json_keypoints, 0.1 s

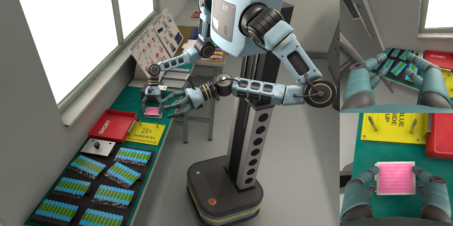R 410 -162 825, 20 43 -88, 90 -44 -1, 68, tips 19 -44 132, 19 40 132, -19 49 132, -19 -50 132. L 422 231 1111, 95 -7 -30, -13 -98 -17, 40, tips 19 28 131, 19 -28 131, -19 -28 131, -19 28 131. Base. Camera 621 986 1675, -21 -77 -60, -96 28 -3
{"right": {"points": [385.3, -213.8, 930.1, 370.1, -143.0, 824.8, 449.1, -181.3, 824.3], "thumb": [18.6, -43.7, 132.2], "index": [18.6, 40.3, 132.5], "middle": [-18.6, 48.6, 132.2], "ring": [-18.6, -50.2, 131.9]}, "left": {"points": [307.9, 239.6, 1146.7, 418.1, 201.6, 1105.4, 425.9, 259.6, 1115.8], "thumb": [18.9, 28.0, 131.5], "index": [18.6, -27.7, 131.0], "middle": [-18.6, -28.0, 131.1], "ring": [-18.6, 27.8, 131.0]}, "base": [0.0, 0.0, 0.000]}

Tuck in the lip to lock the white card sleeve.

{"right": {"points": [386.1, -213.4, 929.4, 357.0, -136.9, 823.6, 463.7, -188.6, 823.2], "thumb": [18.6, -56.8, 130.3], "index": [18.6, 59.0, 129.4], "middle": [-18.6, 54.4, 130.5], "ring": [-18.6, -52.7, 130.9]}, "left": {"points": [307.9, 239.5, 1146.5, 418.2, 201.5, 1105.4, 426.0, 259.6, 1115.8], "thumb": [18.9, 28.8, 131.0], "index": [18.6, -28.0, 131.5], "middle": [-18.6, -28.0, 131.5], "ring": [-18.6, 27.8, 131.1]}, "base": [0.0, 0.1, 0.000]}
